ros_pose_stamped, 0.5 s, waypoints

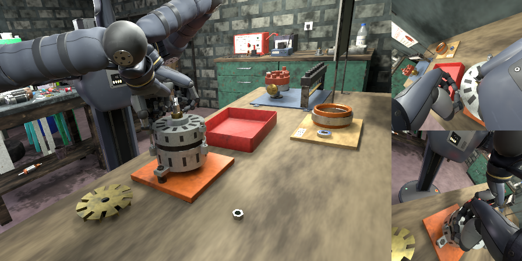R 498 -109 142, 1 -1 -100, -74 67 -1, 2, tips 17 35 106, 18 58 108, 7 45 63, -10 43 56, -22 42 51. L 459 12 142, 0 0 -100, -48 -88 0, 2, tips 17 -35 105, 18 -59 108, 7 -44 63, -10 -42 57, -22 -42 50. Camera 1002 -344 345, -75 55 -37, 61 78 -9
right_pose: {position: {x: 0.4976, y: -0.1090, z: 0.1419}, orientation: {x: -0.404, y: 0.915, z: -0.004, w: 0.002}}
right_gripper: {position: 0.0016}
right_thumb: {thumb_x: 0.0169, thumb_y: 0.0349, thumb_z: 0.1056}
right_index: {index_x: 0.0183, index_y: 0.0585, index_z: 0.1084}
right_middle: {middle_x: 0.0067, middle_y: 0.0445, middle_z: 0.0629}
right_ring: {ring_x: -0.0098, ring_y: 0.0425, ring_z: 0.0560}
right_little: {little_x: -0.0220, little_y: 0.0418, little_z: 0.0508}
left_pose: {position: {x: 0.4587, y: 0.0122, z: 0.1416}, orientation: {x: -0.969, y: 0.247, z: -0.001, w: 0.001}}
left_gripper: {position: 0.0015}
left_thumb: {thumb_x: 0.0173, thumb_y: -0.0349, thumb_z: 0.1055}
left_index: {index_x: 0.0182, index_y: -0.0587, index_z: 0.1084}
left_middle: {middle_x: 0.0065, middle_y: -0.0441, middle_z: 0.0633}
left_ring: {ring_x: -0.0101, ring_y: -0.0420, ring_z: 0.0566}
left_little: {little_x: -0.0220, little_y: -0.0419, little_z: 0.0505}

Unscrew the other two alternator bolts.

right_pose: {position: {x: 0.4974, y: -0.1121, z: 0.1417}, orientation: {x: 0.106, y: 0.994, z: -0.003, w: 0.002}}
right_gripper: {position: 0.0063}
right_thumb: {thumb_x: 0.0169, thumb_y: 0.0322, thumb_z: 0.1056}
right_index: {index_x: 0.0173, index_y: 0.0622, index_z: 0.1084}
right_middle: {middle_x: 0.0067, middle_y: 0.0440, middle_z: 0.0659}
right_ring: {ring_x: -0.0098, ring_y: 0.0415, ring_z: 0.0575}
right_little: {little_x: -0.0214, little_y: 0.0415, little_z: 0.0509}
left_pose: {position: {x: 0.4605, y: 0.0122, z: 0.1421}, orientation: {x: -0.720, y: 0.694, z: 0.001, w: 0.000}}
left_gripper: {position: 0.0050}
left_thumb: {thumb_x: 0.0172, thumb_y: -0.0327, thumb_z: 0.1065}
left_index: {index_x: 0.0180, index_y: -0.0617, index_z: 0.1084}
left_middle: {middle_x: 0.0065, middle_y: -0.0436, middle_z: 0.0690}
left_ring: {ring_x: -0.0101, ring_y: -0.0410, ring_z: 0.0607}
left_little: {little_x: -0.0210, little_y: -0.0394, little_z: 0.0546}
